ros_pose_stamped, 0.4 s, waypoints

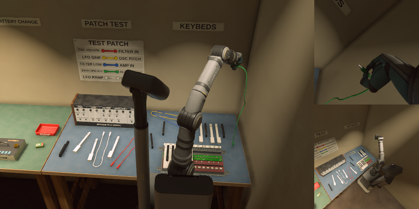R 431 -261 568, 24 -31 -92, 69 -62 38, 0, tips 14 32 88, 16 46 92, 5 38 52. Base. Camera -845 55 1244, 81 5 -58, 6 -100 0
pose: {position: {x: 0.4312, y: -0.2609, z: 0.5677}, orientation: {x: 0.898, y: 0.392, z: 0.047, w: 0.193}}
gripper: {position: 0.0000}
thumb: {thumb_x: 0.0143, thumb_y: 0.0316, thumb_z: 0.0884}
index: {index_x: 0.0157, index_y: 0.0461, index_z: 0.0916}
middle: {middle_x: 0.0055, middle_y: 0.0382, middle_z: 0.0524}
base: {forward: 0.0000, left: 0.0000, turn_left: 0.000}

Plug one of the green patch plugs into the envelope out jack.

pose: {position: {x: 0.4004, y: -0.2626, z: 0.6604}, orientation: {x: 0.909, y: 0.200, z: 0.205, w: 0.302}}
gripper: {position: 0.0003}
thumb: {thumb_x: 0.0195, thumb_y: 0.0556, thumb_z: 0.0716}
index: {index_x: 0.0226, index_y: 0.0210, index_z: 0.0666}
middle: {middle_x: 0.0055, middle_y: 0.0385, middle_z: 0.0516}
base: {forward: 0.0000, left: -0.0002, turn_left: 0.000}
